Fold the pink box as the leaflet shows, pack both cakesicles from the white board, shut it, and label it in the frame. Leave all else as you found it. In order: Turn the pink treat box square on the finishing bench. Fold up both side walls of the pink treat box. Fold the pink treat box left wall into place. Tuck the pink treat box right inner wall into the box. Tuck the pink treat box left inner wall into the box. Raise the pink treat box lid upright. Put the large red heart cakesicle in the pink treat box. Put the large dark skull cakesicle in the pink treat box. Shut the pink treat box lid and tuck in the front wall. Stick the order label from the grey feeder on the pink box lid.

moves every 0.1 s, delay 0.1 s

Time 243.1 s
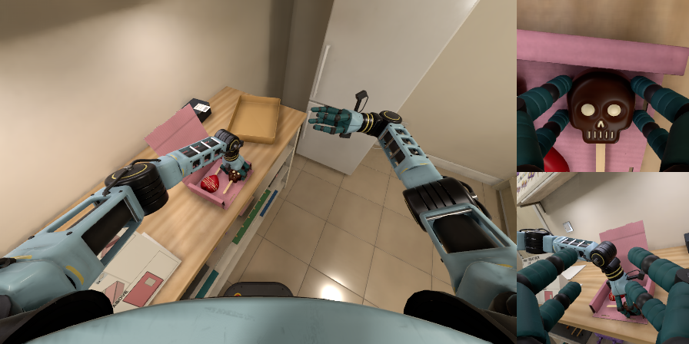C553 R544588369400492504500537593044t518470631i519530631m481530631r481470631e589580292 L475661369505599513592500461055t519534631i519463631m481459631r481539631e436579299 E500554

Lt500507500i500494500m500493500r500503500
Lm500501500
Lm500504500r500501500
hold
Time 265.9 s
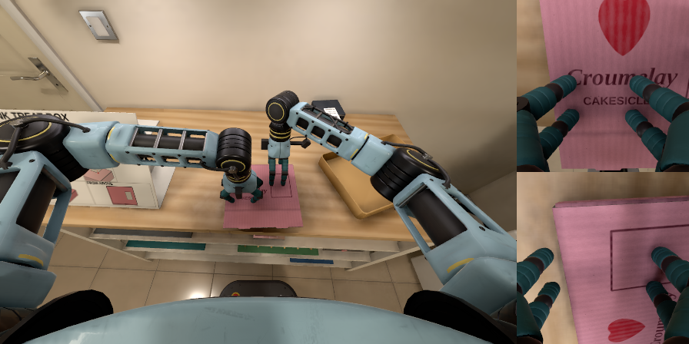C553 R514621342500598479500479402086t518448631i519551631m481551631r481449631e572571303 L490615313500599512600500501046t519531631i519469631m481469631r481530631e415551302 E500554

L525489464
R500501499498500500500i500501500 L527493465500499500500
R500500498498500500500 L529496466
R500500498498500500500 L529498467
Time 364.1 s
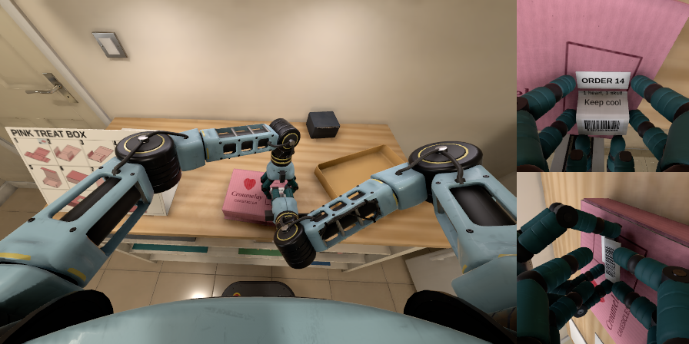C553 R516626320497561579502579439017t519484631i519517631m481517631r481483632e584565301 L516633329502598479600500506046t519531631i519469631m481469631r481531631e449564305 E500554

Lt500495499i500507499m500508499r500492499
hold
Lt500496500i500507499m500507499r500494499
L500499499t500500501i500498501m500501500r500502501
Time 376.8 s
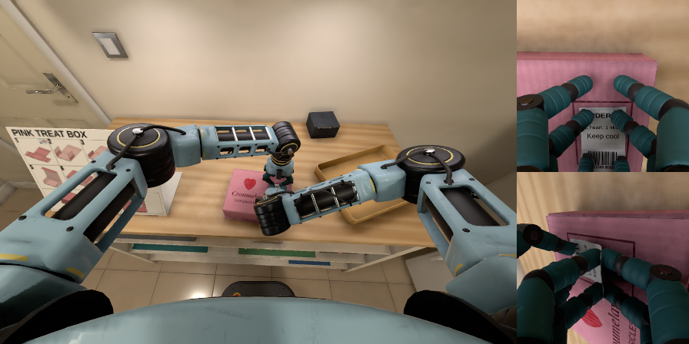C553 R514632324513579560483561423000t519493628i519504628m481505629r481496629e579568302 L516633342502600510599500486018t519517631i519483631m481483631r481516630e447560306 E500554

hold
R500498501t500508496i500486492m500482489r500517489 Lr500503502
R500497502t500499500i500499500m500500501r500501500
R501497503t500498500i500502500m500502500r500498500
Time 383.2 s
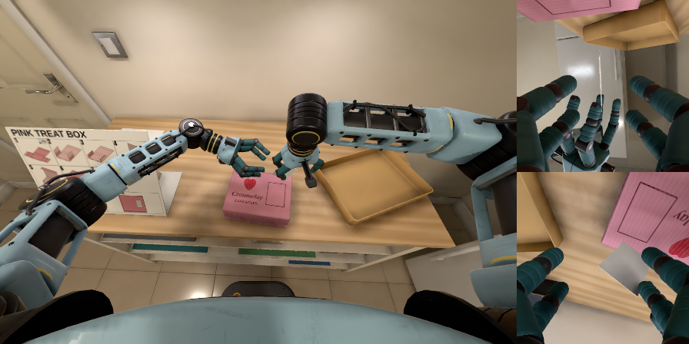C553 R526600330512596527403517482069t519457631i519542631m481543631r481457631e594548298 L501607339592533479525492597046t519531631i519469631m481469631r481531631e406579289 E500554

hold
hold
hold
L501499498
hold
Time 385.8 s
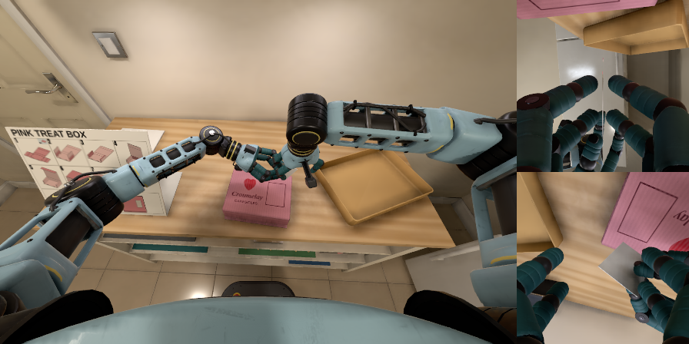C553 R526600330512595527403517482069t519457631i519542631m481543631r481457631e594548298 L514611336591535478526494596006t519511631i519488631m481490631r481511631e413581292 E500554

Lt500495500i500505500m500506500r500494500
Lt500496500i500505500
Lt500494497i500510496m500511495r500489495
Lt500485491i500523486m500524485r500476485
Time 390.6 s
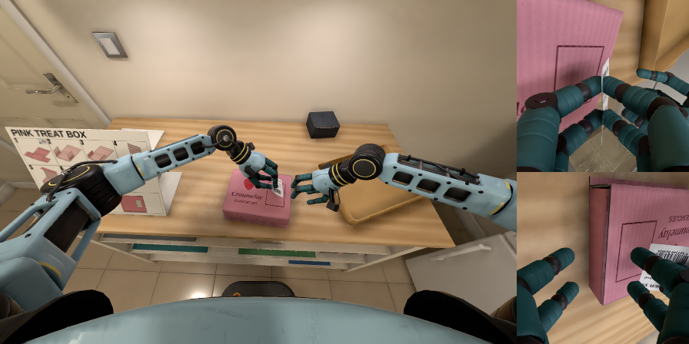C553 R534628324448585508415447509049t519467631i519532631m481532631r481468631e618563270 L511624332566574486575434503000t518505630i519495630m481495631r481505631e413576295 E500554

R497509501499502505500 L502517496t500480488m500534472r500466472
R499502499 L499515498
L497512499
L497508500
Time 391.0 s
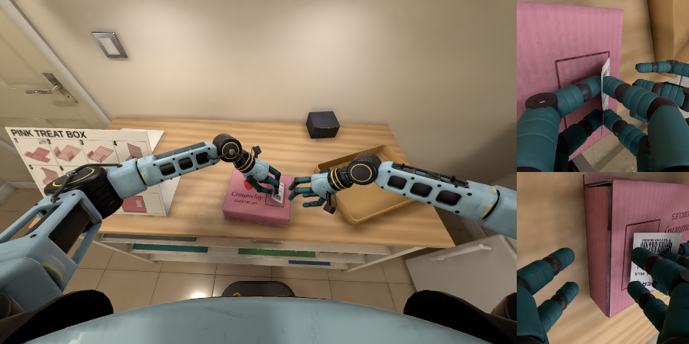C553 R533632324443582508419442511049t519467631i519532631m481532631r481468631e618564270 L512630331564577490576436488000t519505630i519495630m481495631r481505631e414578294 E500554

L497506500
L497504499
hold
hold
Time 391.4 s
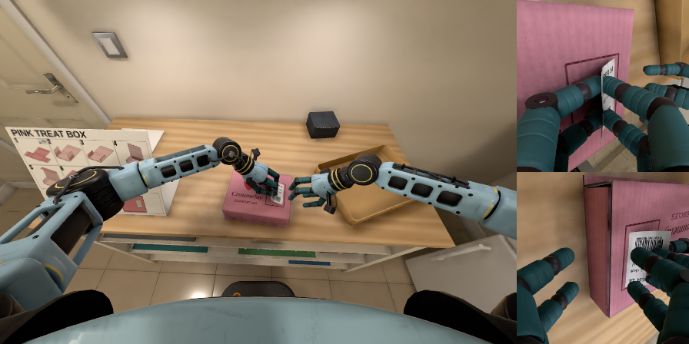C553 R533632324443582508419442511049t519467631i519532631m481532631r481468631e618564270 L512632331564577491576436489000t519505630i519495630m481495631r481505631e414579294 E500554

hold
hold
L500499499
R498499499
hold
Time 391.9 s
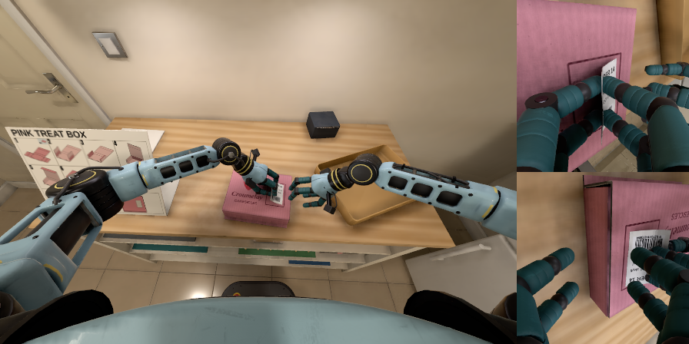C553 R533632324443582508419442511049t519467631i519532631m481532631r481468631e618564270 L512632331564577491576436489000t519505630i519495630m481495631r481505631e414579294 E500554

hold
hold
R491504500e495501509
R483509501 Lt500481489
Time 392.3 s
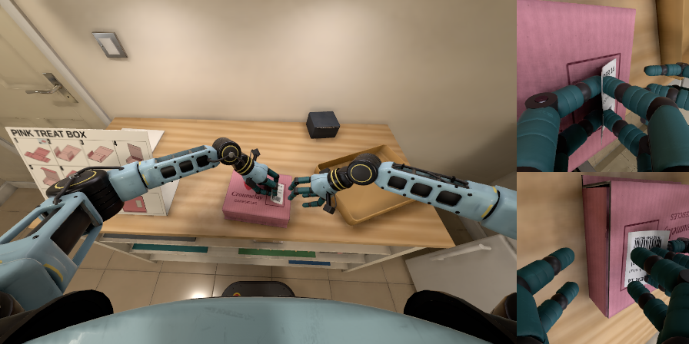C553 R532632324443582508419442511049t519467631i519532631m481532631r481468631e617564270 L512632331564577491576436489000t519505630i519495630m481495631r481505631e414579294 E500554

R480513502
R482514501
R488513500
R493511499
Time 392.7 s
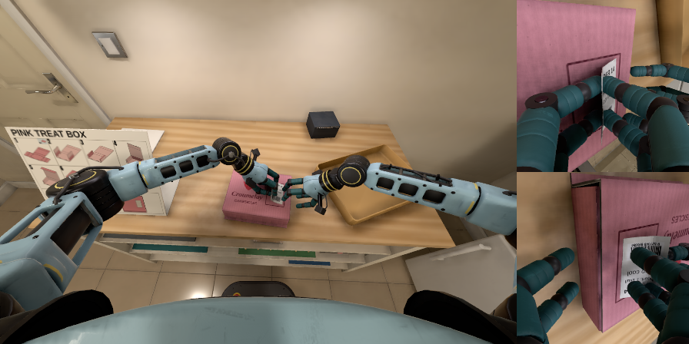C553 R527636325443582508419442511049t519467631i519532631m481532631r481468631e614567275 L512632331564577491576436489000t519505630i519495630m481495631r481505631e414579294 E500554

R497508499
R498506499
R498505499
R498505499
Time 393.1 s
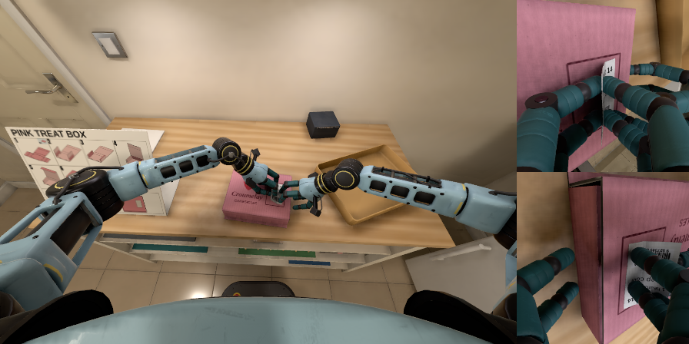C553 R525639325443582508419442511049t519467631i519533631m481533631r481468631e613568276 L512632331564577491576436489000t519505630i519495630m481495631r481505631e414579294 E500554

hold
Ri500499501m500498500
Rm500497500
Ri500498501
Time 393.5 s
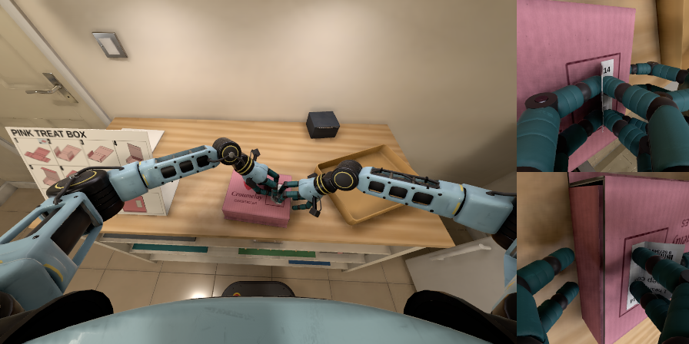C553 R525640325442581508419442511050t519467631i519534631m481535631r481468631e613568276 L512632332564577491576436489000t519505630i519495630m481495630r481505631e414579294 E500554

Rm500496499
hold
R499503499i500497500 L499498499t500490495i500518489m500520488r500480488
R499504499m500495500 L500496499t500499500i500499500m500501500r500501500
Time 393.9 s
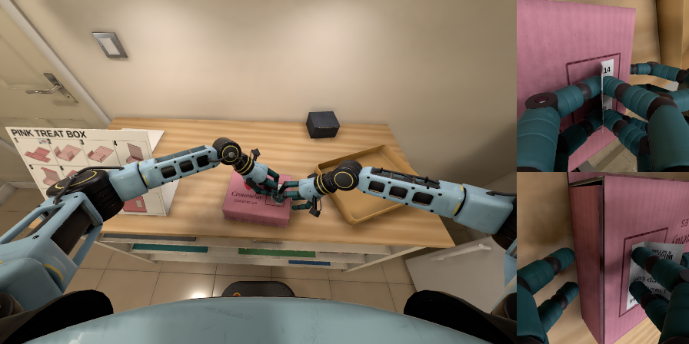C553 R525640325442581508420442511050t519467631i519534631m481534631r481468631e613568276 L512632332564577490576436489000t519505630i519495630m481495631r481505631e414579294 E500554

L501496499t500502500i500498500m500498500r500502500
L501496499t500504500i500496500m500496500r500504500
Rm500494500 Lt500508500i500494500m500493499r500507500
Ri500496500 L499498500t500507501i500493500m500492499r500507500
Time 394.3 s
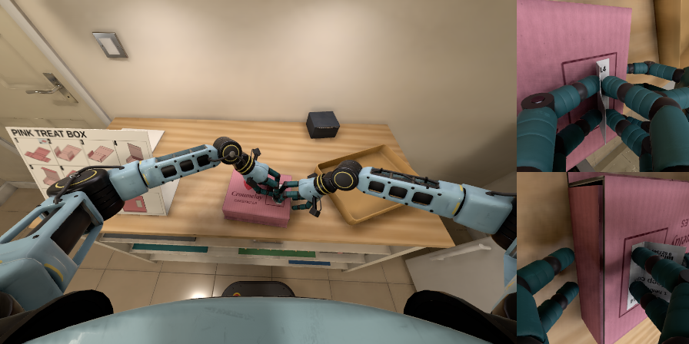C553 R525640326442581508420441511050t519467631i519534631m481534631r481468631e613569276 L512631332564577491576436489004t519509630i519489631m481490631r481510631e414578295 E500554

L497499500i500494500m500495500r500505500
R500504499m500493500 L496499500i500496500r500502500
L496499500i500498500
L495499500t500501500
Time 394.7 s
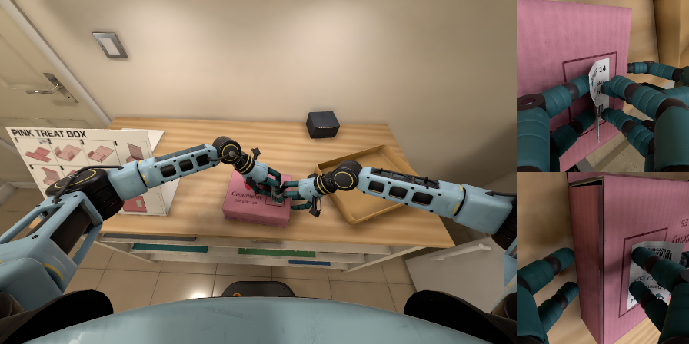C553 R525640326442581508420441511050t519467631i519533631m481534631r481468631e613569276 L512631332564577490576436489015t519514631i519483631m481485631r481514631e414578295 E500554

hold
Ri500495500m500492499 Li500501499
Rm500491499 Li500502499
hold
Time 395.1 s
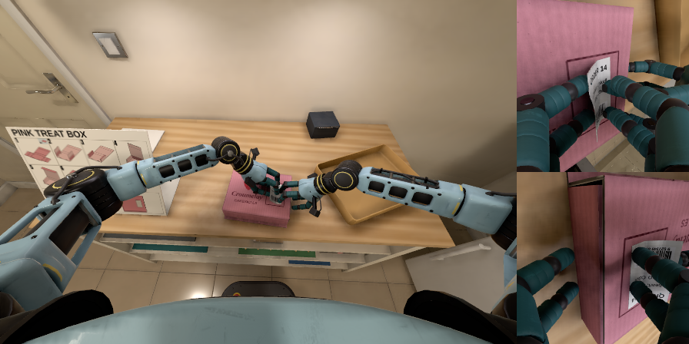C553 R525640326442581508420441511050t519467631i519533631m481534631r481468631e613569276 L511631332564577490576436489016t519514631i519483631m481485631r481514631e413578294 E500554

Ri500495501m500490499 Li500503499
Ri500494501
Rm500490499
L500500500i500502499
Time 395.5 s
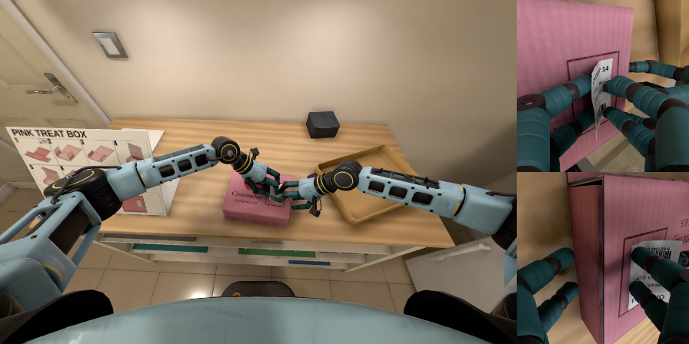C553 R525640326442581508420441511049t519467631i519533632m481534631r481468631e613569276 L511631332564577490576436489014t519514631i519484631m481485631r481514631e413578294 E500554

Rm500490498 L501500500t500498500i500504500m500503500r500498500
Ri500494500 Lt500496498i500507497m500507497r500492497
Rm500490499 L501501499t500490496i500515494m500516493r500483493
L500502499t500484492i500524487m500524486r500475486
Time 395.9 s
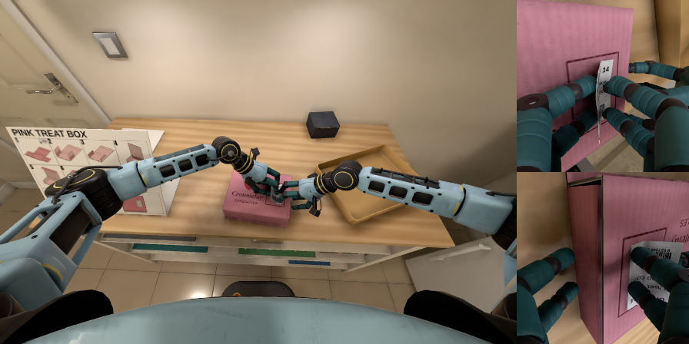C553 R525639326442581508420441511049t519467631i519533632m481532631r481468631e613569276 L512631332564577490576436489003t519510629i519490629m481492629r481507629e414578295 E500554

L498501500t500485493i500524486m500523487r500477486
L497501500t500486492i500523485m500525484r500476484
R500504499i500494499 Lt500485491i500525483m500527482r500474481
R501502499 Lt500485491
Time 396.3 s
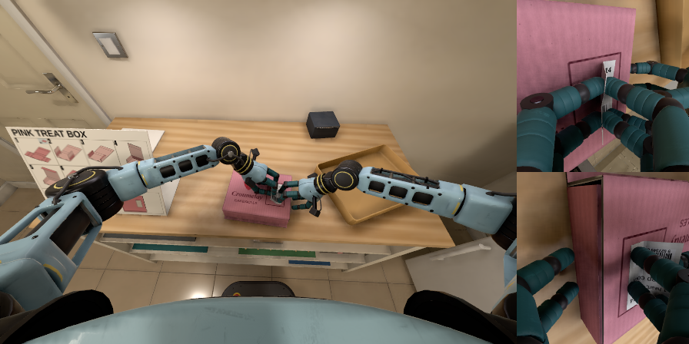C553 R525639326442581508420441511049t519467631i519532631m481532631r481468631e613569276 L511632332564577491576436489000t519506627i519495627m481494628r481505628e413579294 E500554

R502498499 L499500499
R504494498 Li500524483
R506490498 L499499499
R510486497m500494499 L501497499
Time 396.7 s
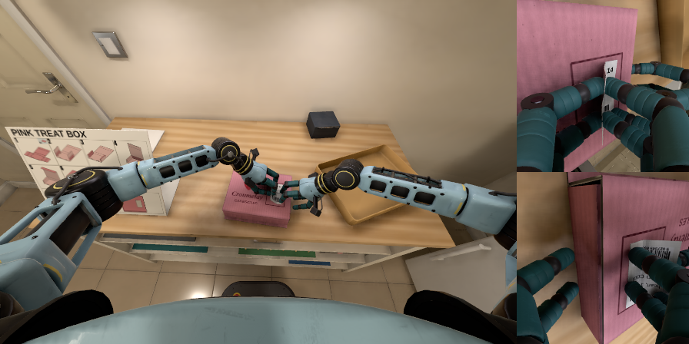C553 R526638325443582508419442511045t519467631i519528631m481526631r481468631e614568275 L511632332564577490576436489000t519506627i519495627m481494628r481505628e413578294 E500554

R513485497i500502500m500501500 L502494498
R514486496i500504500m500506500 L503491498
R513489497i500505500m500507500 L504490498
R509493497m500506500 L505490498e503493505
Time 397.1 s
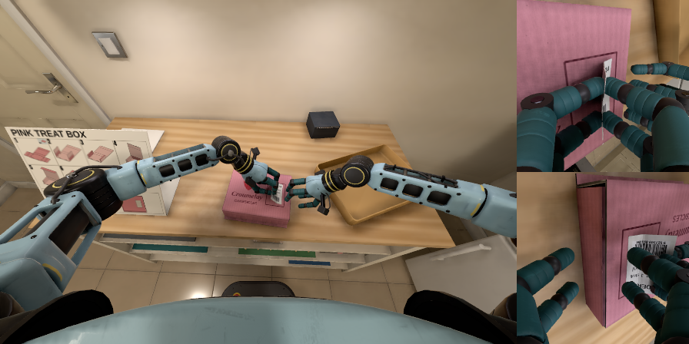C553 R531633324443582508419442511048t519467631i519531631m481530630r481468631e617565272 L512629331564577491576436489000t519506627i519495627m481494628r481505628e413578294 E500554

L505491498
R501499499 L504497497
L502503497
L500508498
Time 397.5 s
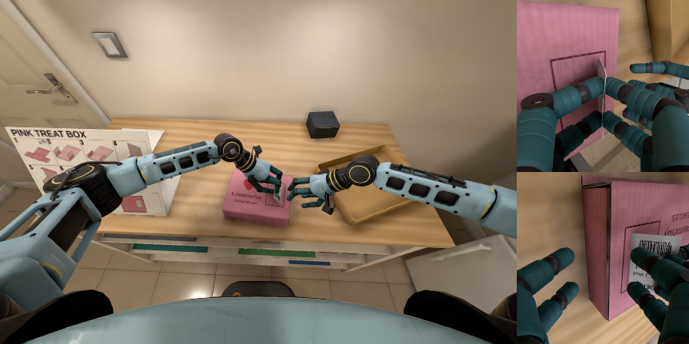C553 R532633324443582508419442511049t519467631i519532631m481532630r481468631e617564271 L514628331564577491576436489000t519506627i519495627m481494628r481505628e414576295 E500554

L498510499
L497509499
L497507499
L497504499
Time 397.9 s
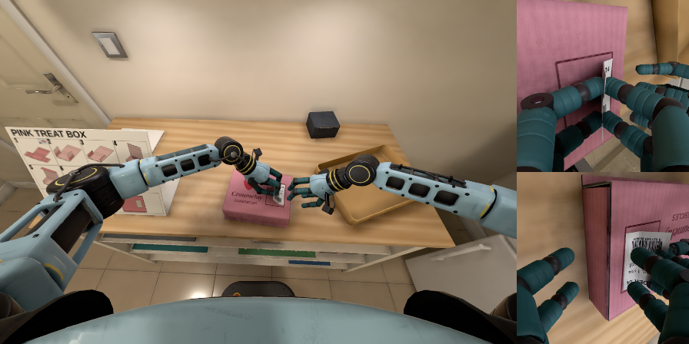C553 R532633324443582508419442511049t519467631i519532631m481532630r481468631e617564271 L513631331564577490576436489000t519506627i519495627m481494628r481505628e414578295 E500554

L498502499
hold
hold
hold
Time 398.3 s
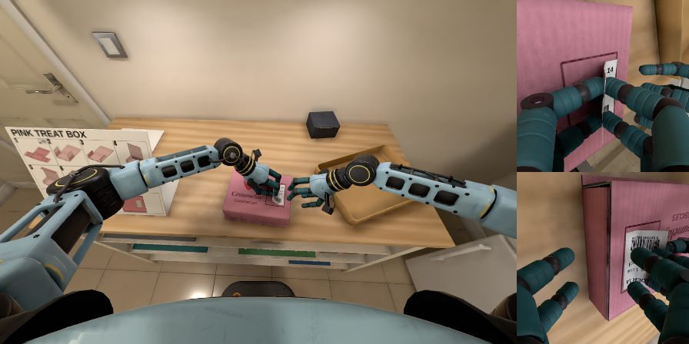C553 R532633324443582508419442511049t519467631i519532631m481532630r481468631e617564271 L513632331564577490576436489000t519506627i519495627m481494628r481505628e414578295 E500554

R494504499
R488508499
R485512499
R486512499
